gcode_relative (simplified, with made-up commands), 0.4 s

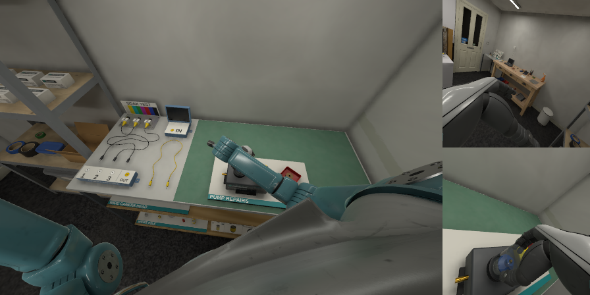R 408 -287 970, 0 0 -100, 19 -98 0, 51, tips 17 13 125, 21 79 126, 5 80 126. L 409 409 1357, 79 38 -49, 43 -90 0, 96, tips 15 12 123, 21 -106 124, 4 -106 125. Base. Head -26 51. Camera 88 -33 1572, 57 -28 -78, -44 -90 0

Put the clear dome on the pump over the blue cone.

T1 G91 G1 X0.0 Y0.0 Z0.0 A0.0 B0.0 C0.0 S66.3
T1 M100 (thumb) 0.0 -8.3 -0.8
T1 M100 (index) -0.1 10.7 0.3
T1 M100 (middle) 0.1 7.6 0.2
